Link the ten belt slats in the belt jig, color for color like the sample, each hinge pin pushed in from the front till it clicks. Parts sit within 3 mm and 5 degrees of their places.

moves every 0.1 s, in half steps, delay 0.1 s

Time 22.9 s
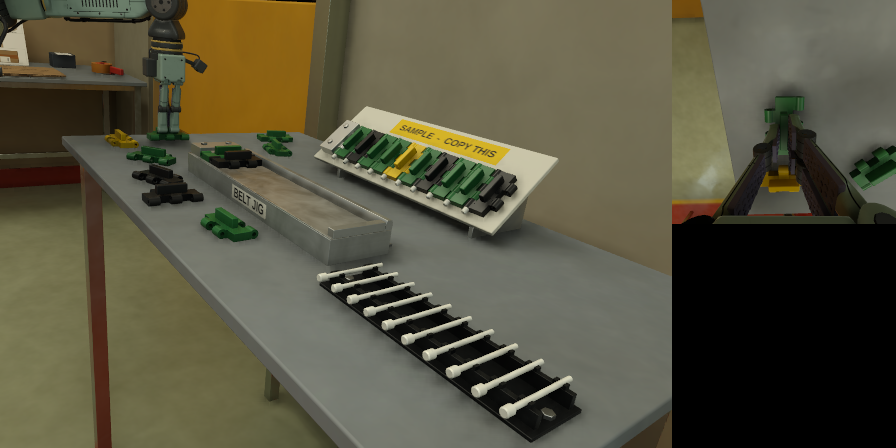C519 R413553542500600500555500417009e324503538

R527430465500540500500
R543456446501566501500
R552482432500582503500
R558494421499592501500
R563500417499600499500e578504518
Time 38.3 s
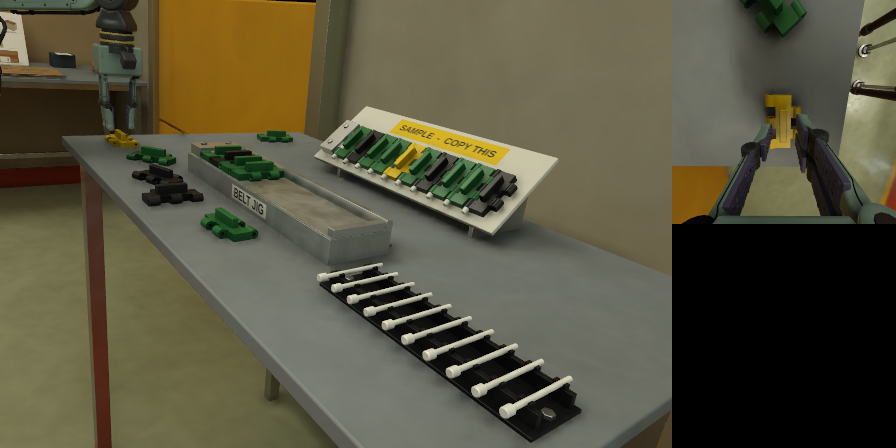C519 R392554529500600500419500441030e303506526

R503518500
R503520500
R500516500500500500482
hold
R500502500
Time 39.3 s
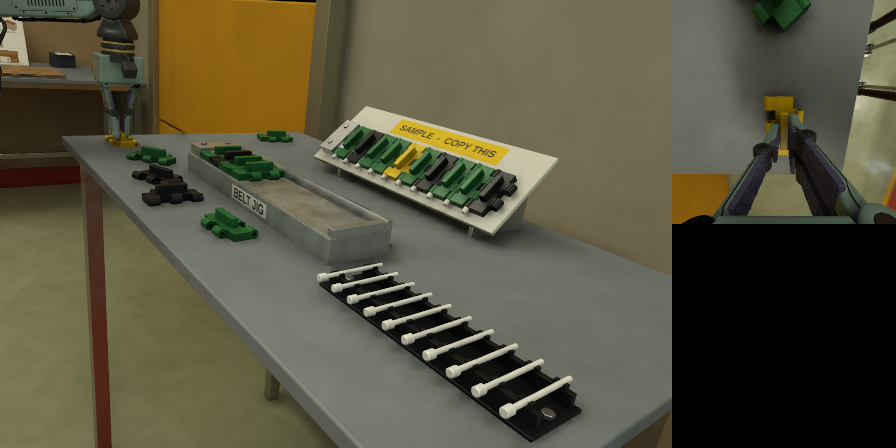C519 R392558529500600500419500441009e303508527

R501462499
R507436493500496500500
R519418485500490500500
R540434464500478500500
R563458444500468500500
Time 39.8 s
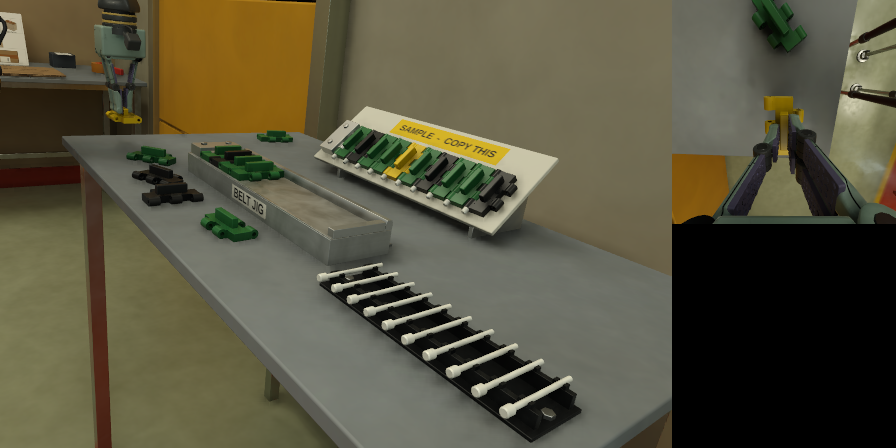C519 R397542525500600500425500434009e308497527

R577480433500462500500e582454529
R583494431499458499500e594482542
R583500428499456499500e608500548
R583502428499458499500e612500542
R583502428499458499500e619502533
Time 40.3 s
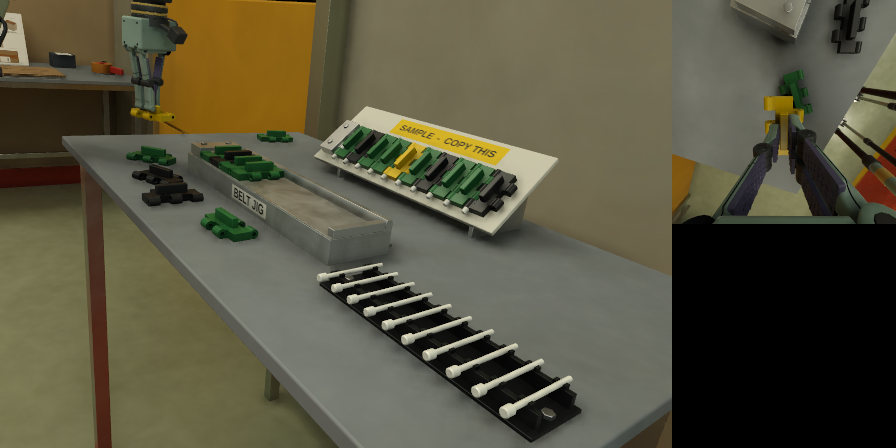C519 R419540506500600500455500410009e335490537

R582500429499458499500e622506525
R582500429499458499500e625506514
R582500429501458499500e622500501
R582500429501458499500e622504493
R582500427499456499500e623510484
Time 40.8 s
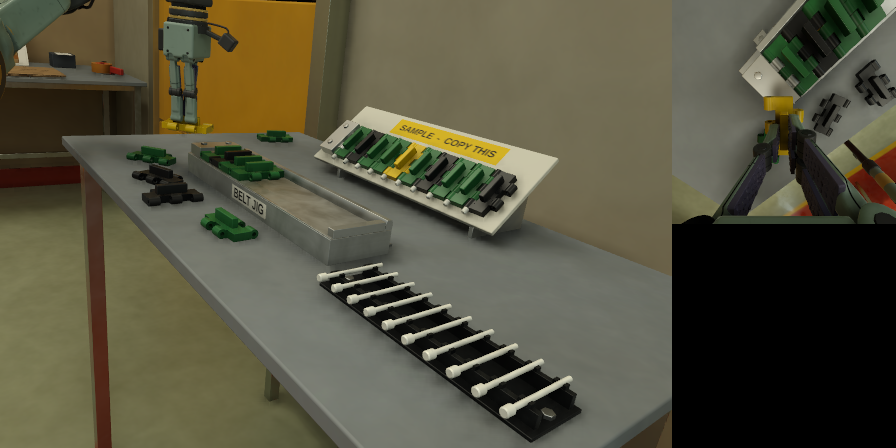C519 R442539486499600501494500400009e370490539

R583502428499456499500e616506474
R583502428500458497500e609506466
R585500427500458497500e607506458
R582500429500458497500e596502451
R580500431500458497500e595512447
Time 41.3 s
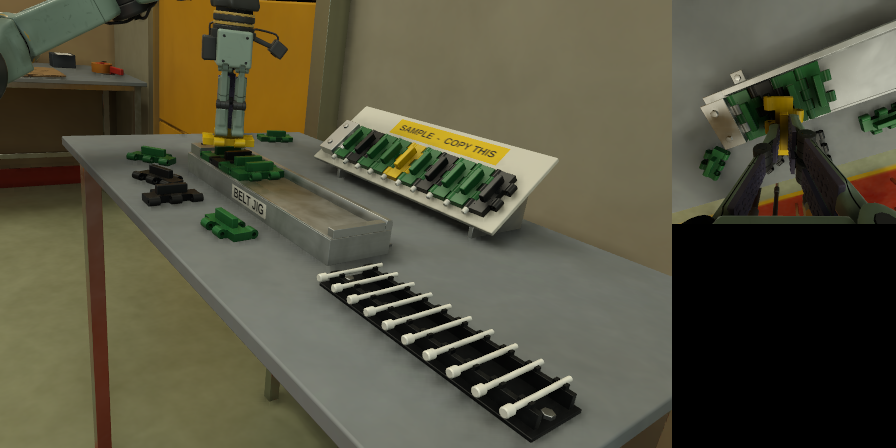C519 R462540468499600500530500405009e395492531

R579502432500458497500e587510444
R564512445499466499500
R549518459499476499500
R528524480500486497500
R513524494
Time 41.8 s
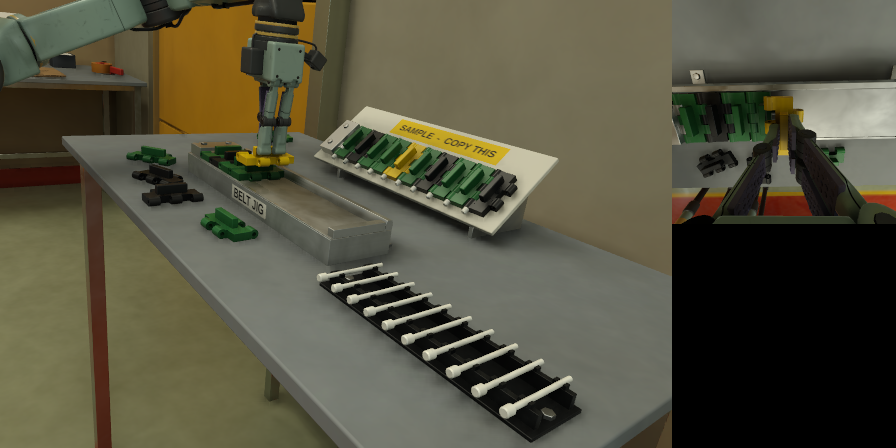C519 R480543453500600500559500419009e417493516

R501514501
hold
hold
R500500500
R500502500
R500508500
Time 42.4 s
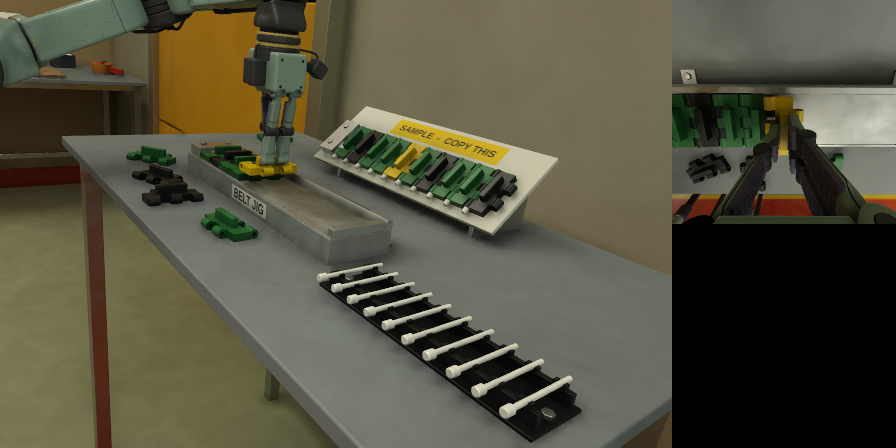C519 R480545453501600500559500419009e417494517

R501512501
R504510502
hold
R499500499
R496502498500500500500
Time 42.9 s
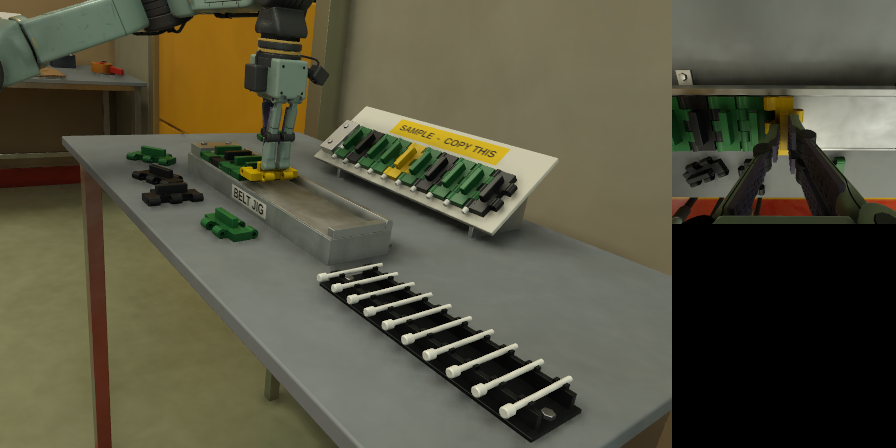C519 R480547453500600500559500419009e417495517

R497504500
R501508501
R503512500
R500512500
R500506500
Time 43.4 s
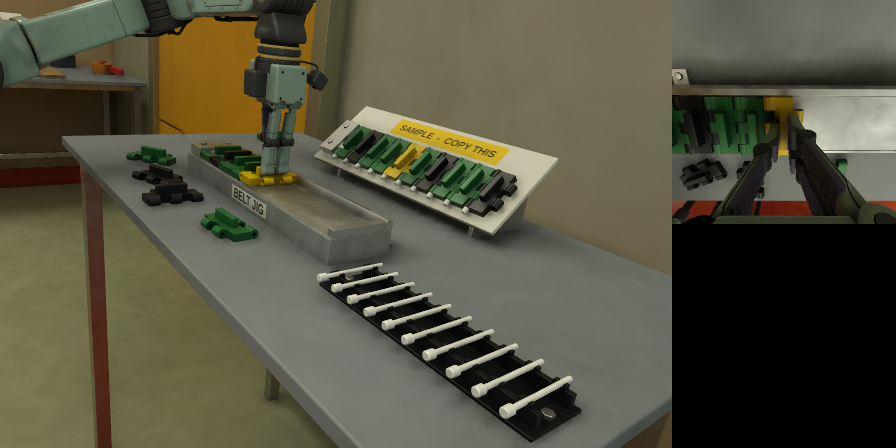C519 R480550453500600500559500419009e417496517

hold
hold
R500502500500500500511
hold
hold
hold
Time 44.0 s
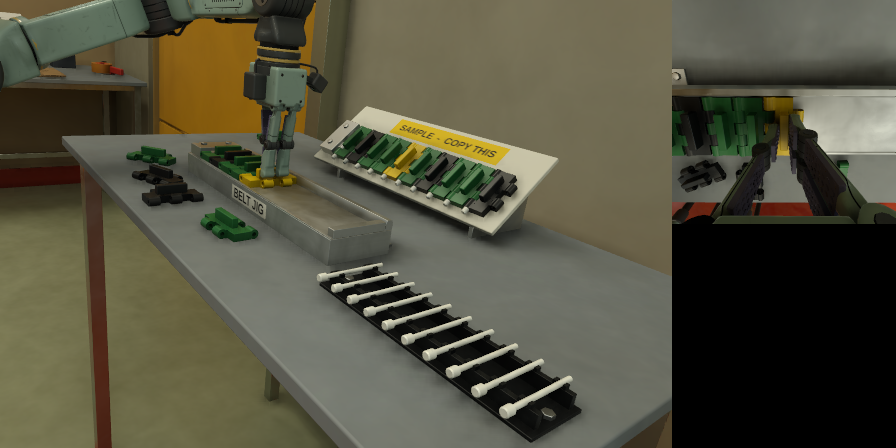C519 R480550453500600500559500419015e417496518

R500496500
R500482503
R498470510500500500510
R495468537
R494474565500502500500
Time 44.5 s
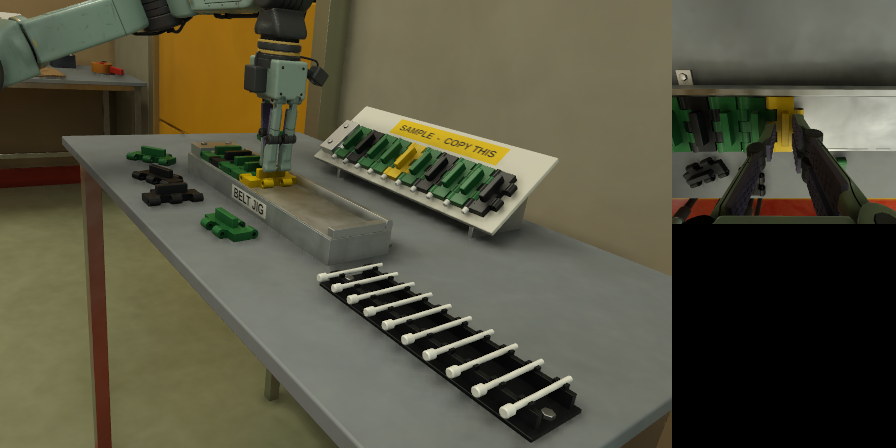C519 R480545455500600500559500419022e415494519

R494486586500504500500
R490496600501504501500
R489502604501504501500
R491502604500506500500
R491500604
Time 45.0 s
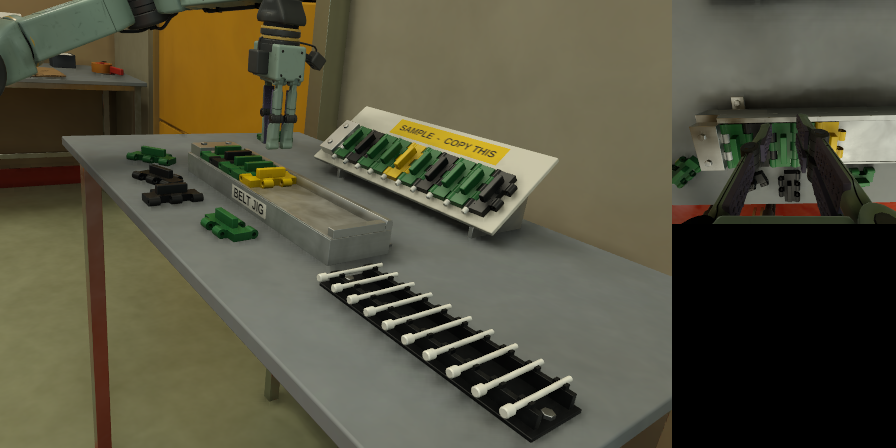C519 R477543480500600500556500417031e401496530

R490500603500504500500e457518530
R490500603501504501500e460520528
R491502604501504501500
R490502606500504500500
R490502606501504499500
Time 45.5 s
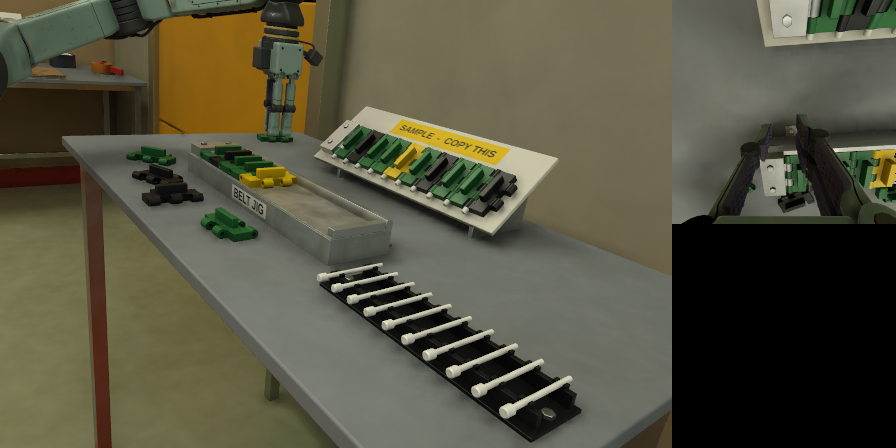C519 R475543509500600499552500415031e390501538

R490500603503504500500
R491500604501506501500
R491500604
R490502603501504499500
R491500604501504499500
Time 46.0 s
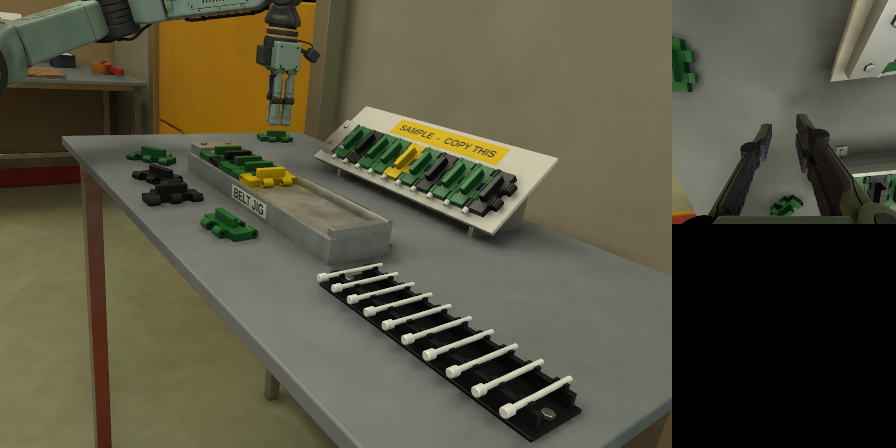C519 R472543538500600499549499413031e384503540

R491500607501504499500
R492502602503504500500
R490502603503504500500
R492506602500506500500
R493514597
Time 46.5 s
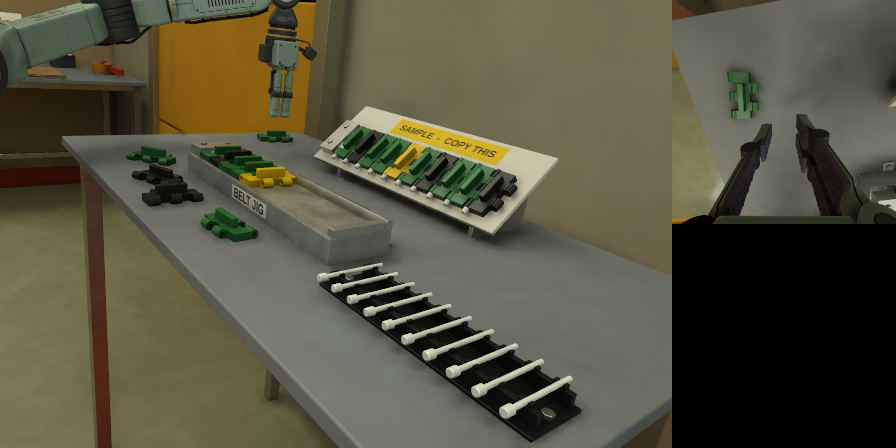C519 R469544567500600499545499411031e387505540

R496534568503502500500
R498550542504502499500
R500544521
R501530507
R501512499
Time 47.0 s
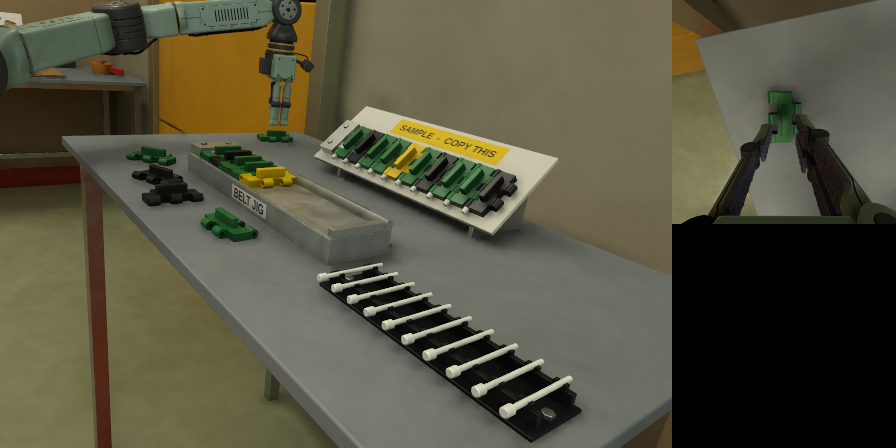C519 R468553581500600500543500410031e389509540

hold
hold
R501500499
hold
hold
R503510500500500500491
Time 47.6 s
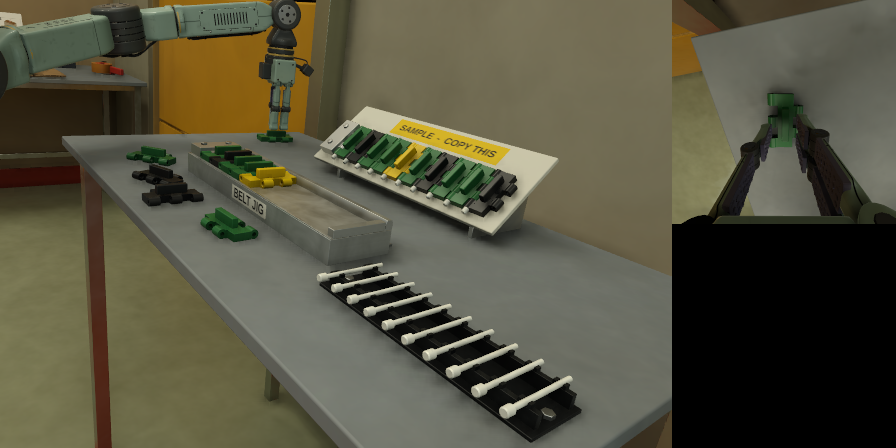C519 R468554581500600500543500410031e389510541

R504520499
R504522499
R501516499
R500508500
R500502500
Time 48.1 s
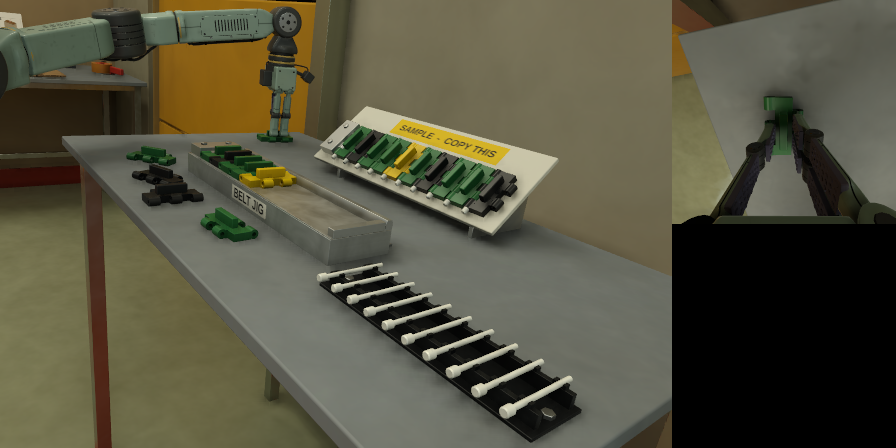C519 R469559581500600500543500410022e389512541

hold
R500500500500502500485
R500500500
hold
hold
hold
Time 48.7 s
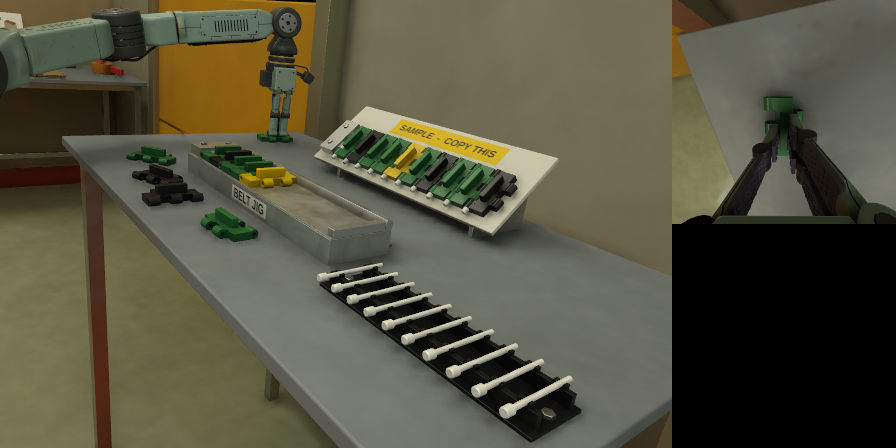C519 R469559580500600500542500409010e389512541

hold
R500498500500500500497
R500484500500500500497
R501462499500500500497
R502436490500500500497
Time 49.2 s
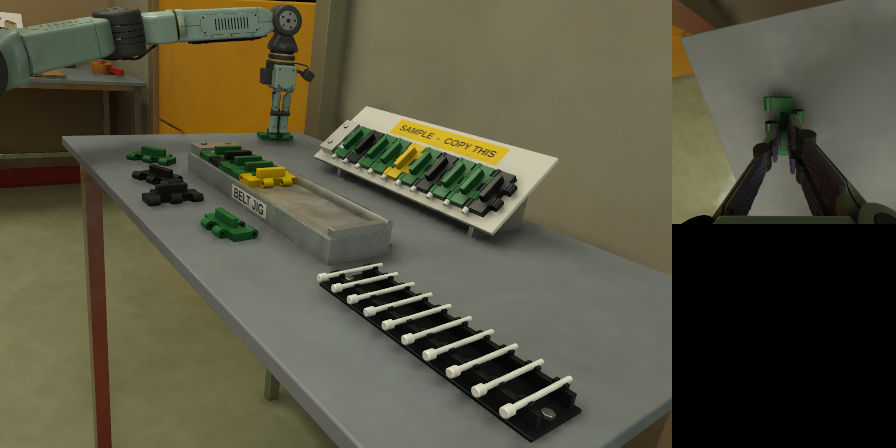C519 R469556581500600500542500409009e389511541

R503418476500498500497
R506430449500496500497
R510456421
R512480403499496501500
R510494397499496501500
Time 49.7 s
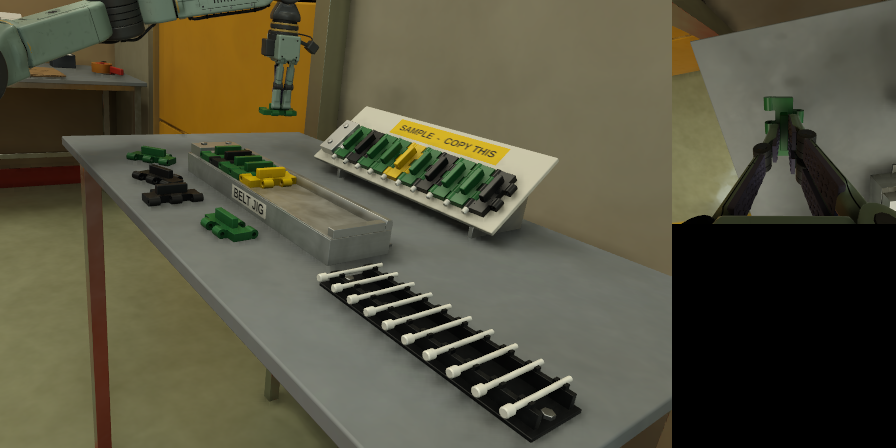C519 R471540564500600501545500411009e387502539

R513500394499496501500
R514500393497496500500e500502500
R514502393497496500500e507504499
R513502394499496501497
R513500394499496501500
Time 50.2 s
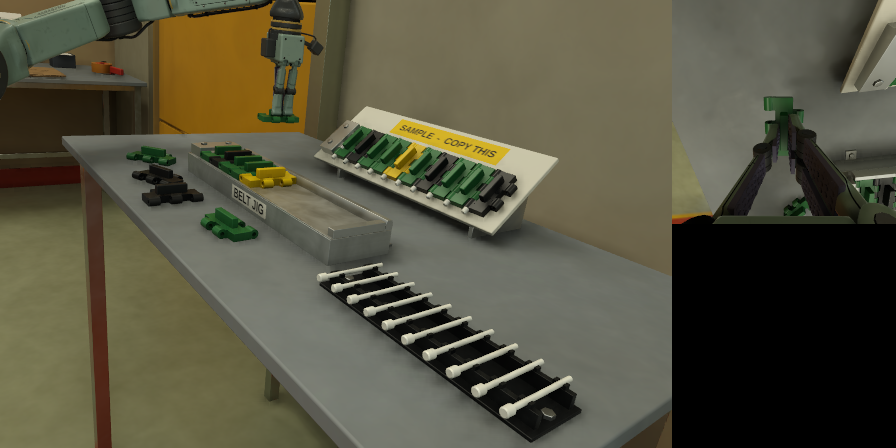C519 R475540535500600501548501412009e387501539

R513500392499494499500
R513500394
R513500394499496501500
R514500393499496501500
R514500393500496500500
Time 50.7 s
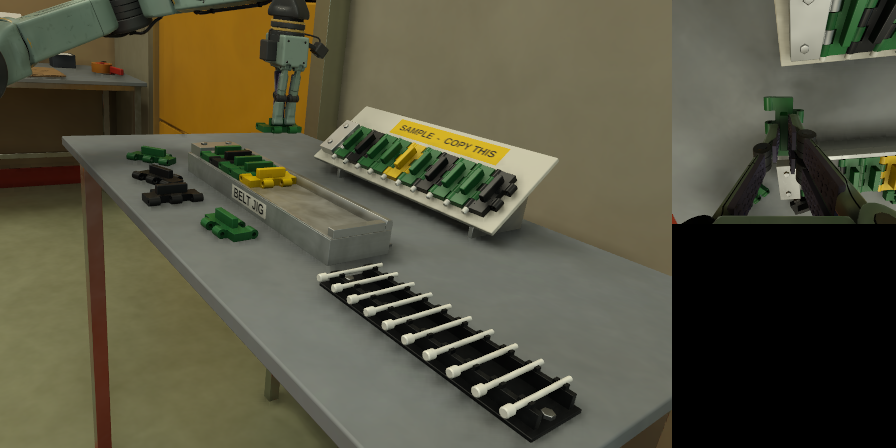C519 R478540506500600501552501414009e395498534

R513500394499496499500
R513500394497496500500
R513500397499496501500
R513500394500496500497
R511498396500496500500
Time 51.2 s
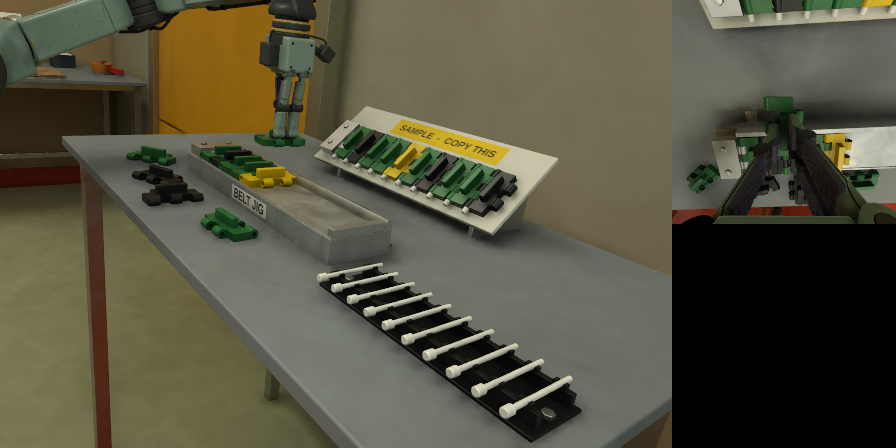C519 R482540477500600501555501417009e407494525

R512498393499496499500
R514500396499496499500e552498450
R513502400499496499500
R510510418500496500497
R506518438
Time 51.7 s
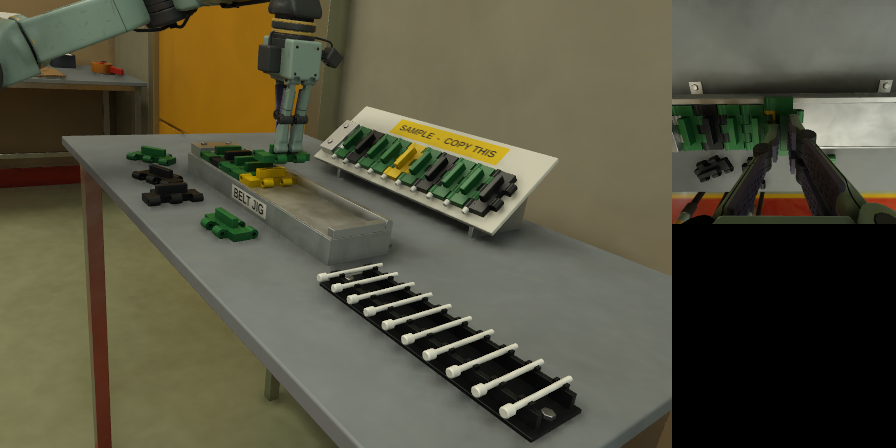C519 R485541450500600501558501419009e421493511

R505522466497498500500
R502522487
R501514499
hold
hold
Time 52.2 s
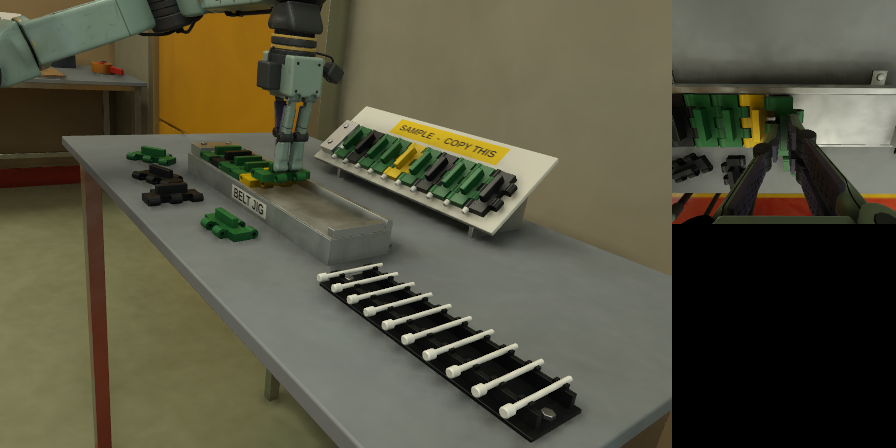C519 R486545445500600500559500419009e423494510

hold
R500506500
R501512501
R503510503
R503504503
R499500499501500499497
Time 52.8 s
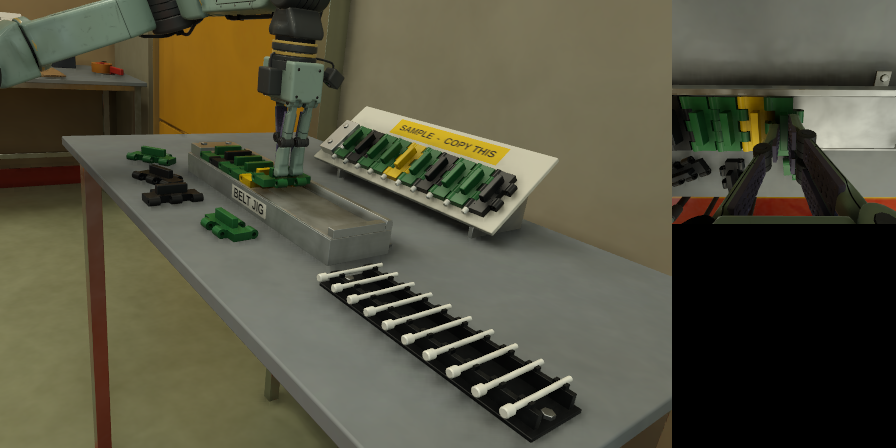C519 R486547445500600500559500419009e423495510

R497502497501500499497
R499506499
R500508500
R501512501
R500512500
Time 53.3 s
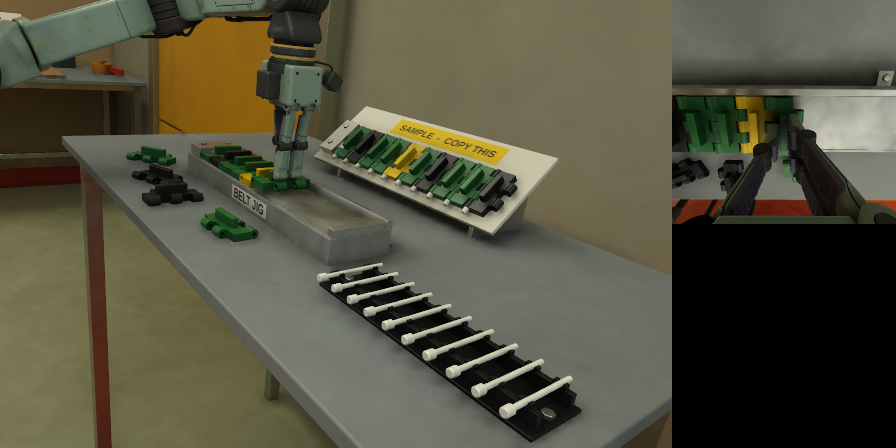C519 R486549445500600500559500419009e424496510

hold
R500502500
hold
hold
R500500500500500500510
hold
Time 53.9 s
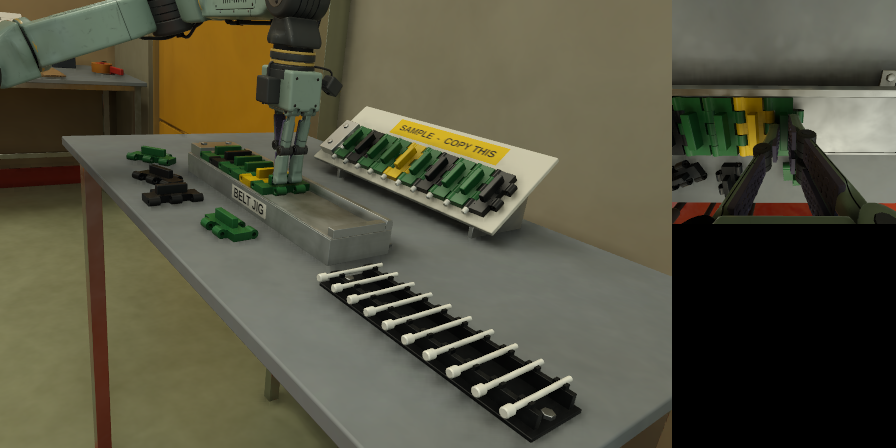C519 R486550445500600500559500419010e424496510

hold
hold
hold
hold
R499492501
R497476503500502500500
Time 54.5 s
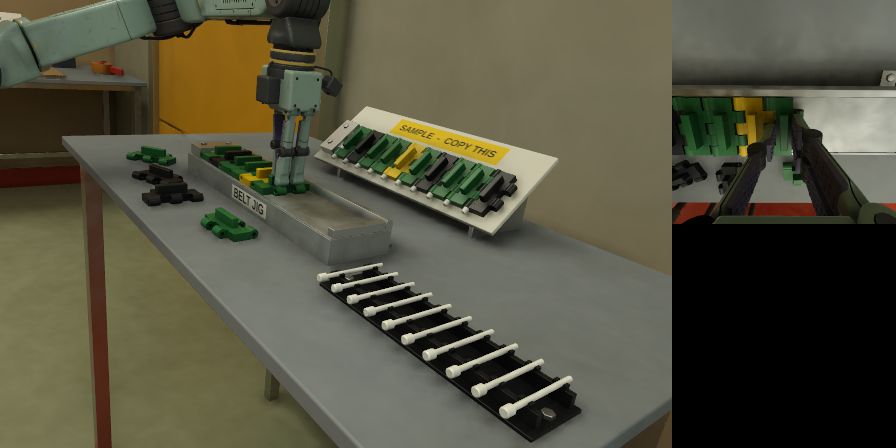C519 R486549445500600500559500419020e423496510

R481466509500512500510
R457470517500528500500
R435482529500542500500
R416492538500554503500
R403500541500560503500
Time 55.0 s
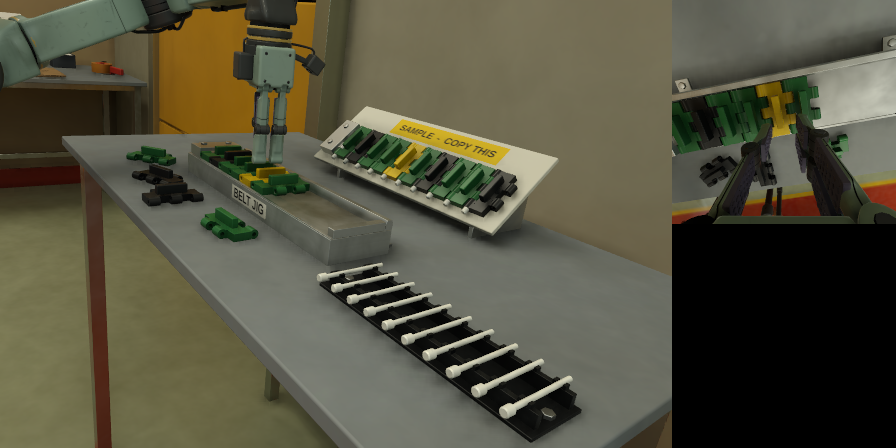C519 R475543450501600500538500407030e417494516

R399502543500562500500e437530565
R400502544501564501500
R400502544500564503500
R401504543500562503500e418512549
R406508542500560503500e413506543
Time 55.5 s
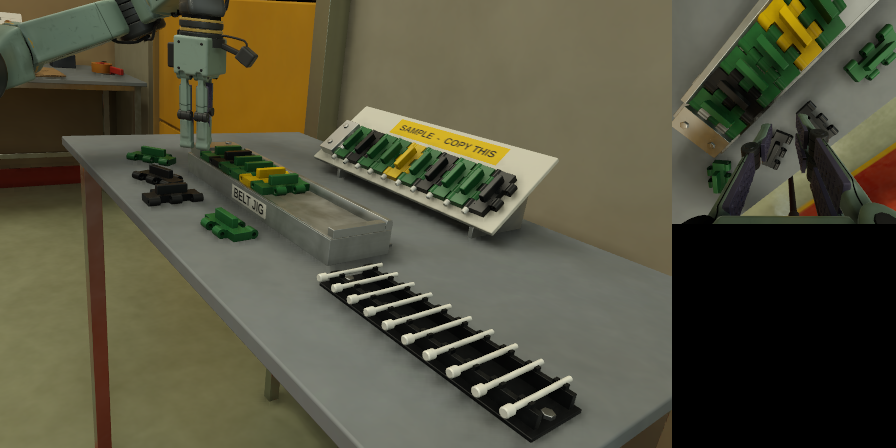C519 R445543463501600500474500403030e394501536

R423524531500550503500e420500531
R448546523500534503500e442510522
R471550513500518503500
R488540505
R497522500501502501500
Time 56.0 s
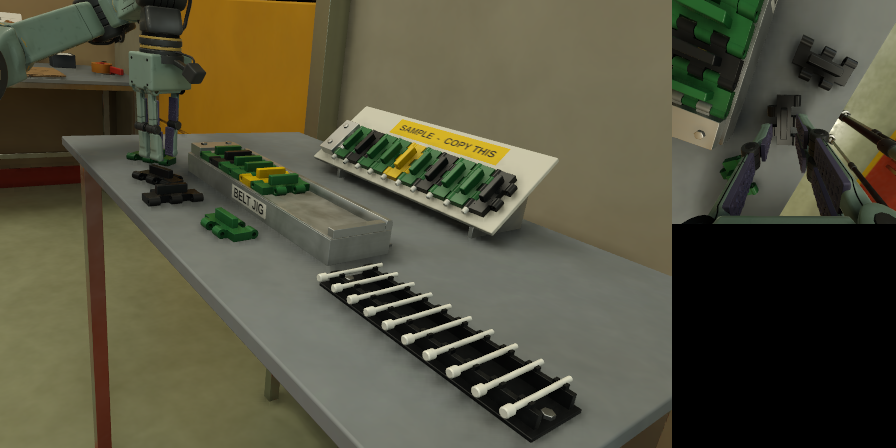C519 R432552468500600500449500414030e381504541

R500508500
hold
hold
R500510500500500500491
R501518501
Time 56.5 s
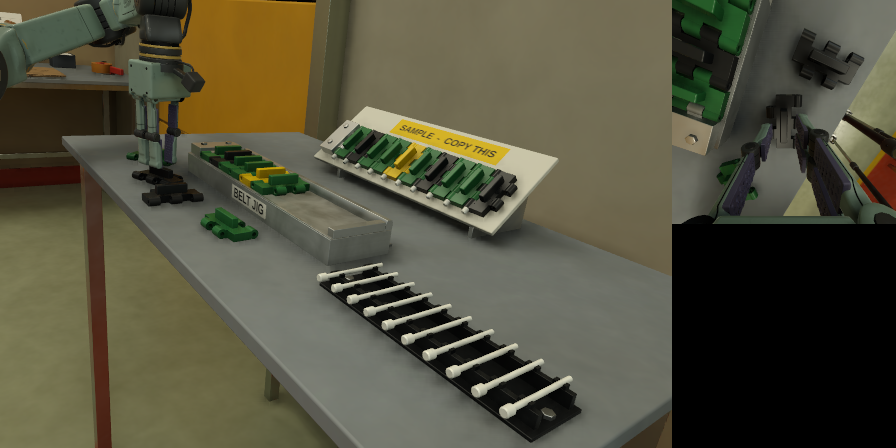C519 R432555468500600500448500414029e382505542

R501520501
R500516500500502500483
R500508500
hold
hold
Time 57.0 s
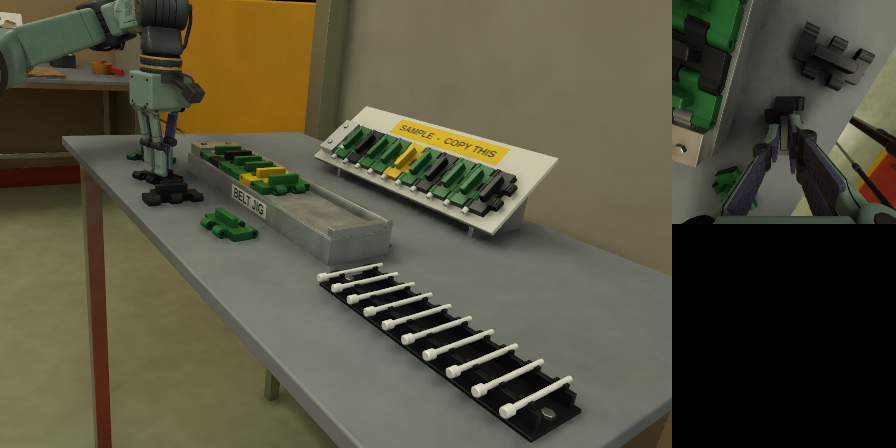C519 R433558468500600500448500415010e382507542

hold
R500500500500500500496
R500498500
R500486500
R500468500
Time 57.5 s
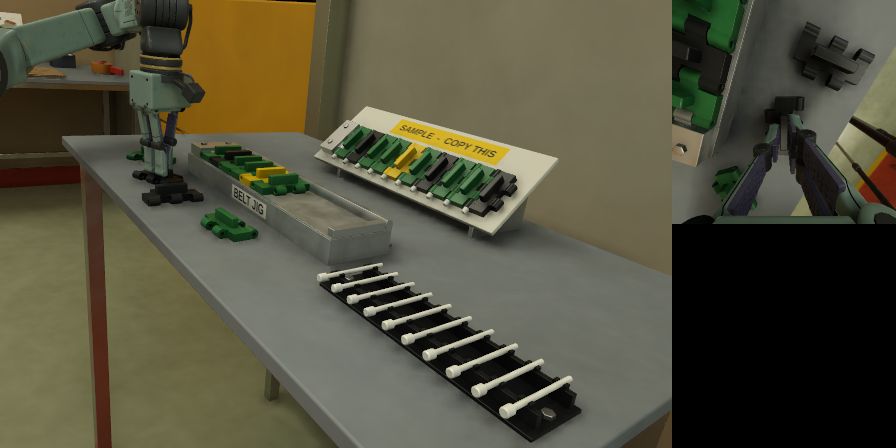C519 R433557468500600500448500415009e382506542

R503442497500504500500
R513422494500510500500
R532430482500528500500
R553450472500550500500
R571474463500570500500e579488462
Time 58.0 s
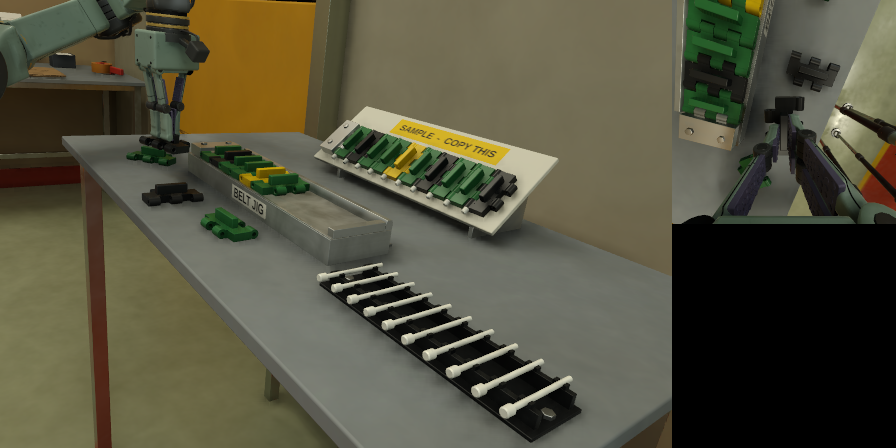C519 R439541465500600500430500428009e390501537

R582492456500580500500e582490456
R589500452500586500500
R590502451499586499500e582504448
R589502452500586497500e570494446
R588500454500584497500e568504444
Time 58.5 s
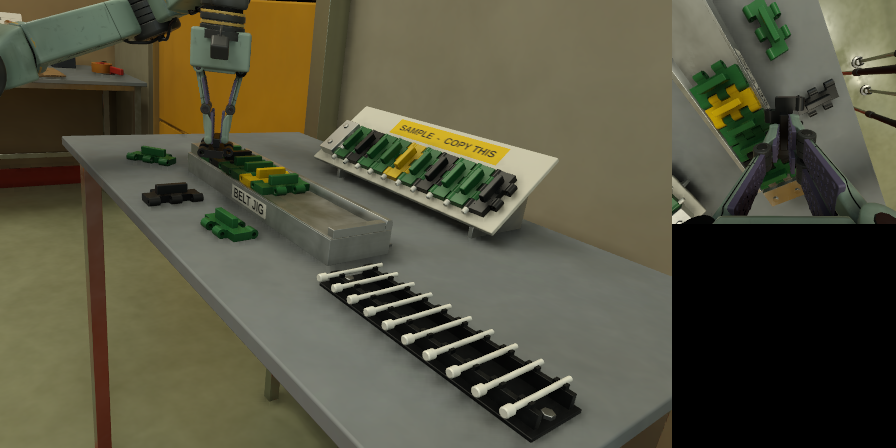C519 R463540452499600500400499500009e413500524

R589500452499584499500e570516440
R588502454499584499500e556494436
R580502458500578497500e546490440
R573502462499570496500
R557512471500554497500
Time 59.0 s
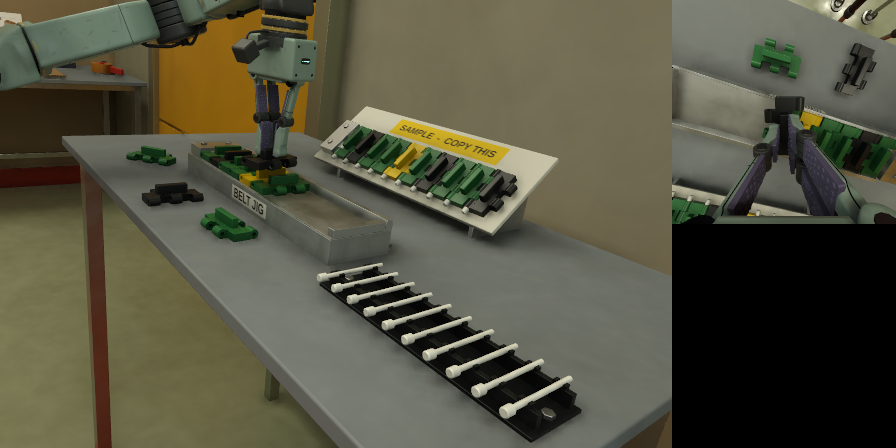C519 R485540440499600500427499568009e429501506

R541522480500538497500
R522524488499522499500
R507522496
R501514501
hold
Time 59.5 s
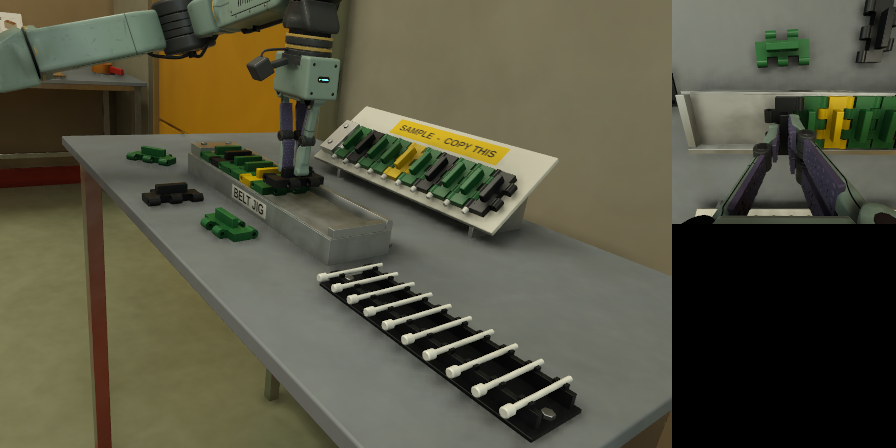C519 R491545437500600500441500581009e432504503

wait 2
R501502501
R503504500
R503508500
R500510500
R501506501
